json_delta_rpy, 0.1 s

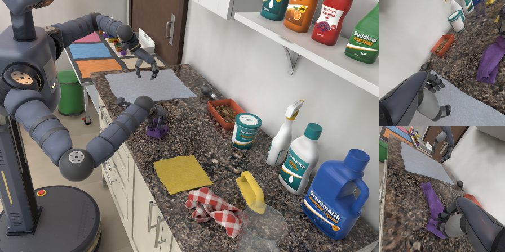R 513 -92 773, 7 15 -99, 41 90 17, 0, tips 14 37 125, 22 51 126, 6 51 126, -13 48 122, -28 49 110. L 489 215 847, 0 0 -100, -99 16 0, 45, tips 15 -17 124, 21 -76 125, 4 -77 125, -13 -77 122, -28 -78 109. Base. Camera 434 -1147 1509, 18 81 -56, 98 -13 12

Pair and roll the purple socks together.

{"right": {"position": {"x": -1.4, "y": -2.6, "z": 2.7}, "rotation": {"roll": -0.3, "pitch": 0.0, "yaw": 0.0}}, "left": {"grip": 0.46}}
